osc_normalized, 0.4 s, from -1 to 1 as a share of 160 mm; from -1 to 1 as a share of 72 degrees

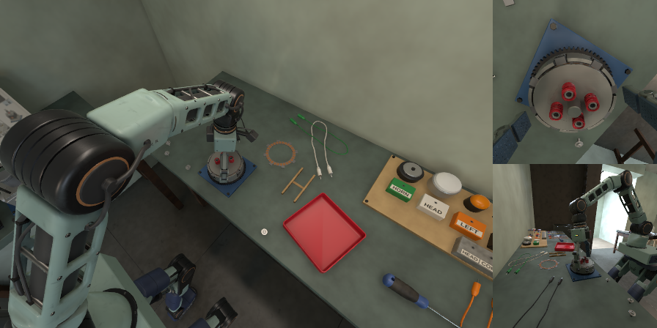R 531 120 59, -15 14 -98, -69 -72 0, 138. Base. Camera 316 -253 689, 35 41 -84, 66 -75 -9

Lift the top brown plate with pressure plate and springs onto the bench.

[0.001, 0.001, -0.006, 0.000, 0.000, 0.000, -0.78, 0.000, 0.000, 0.000]
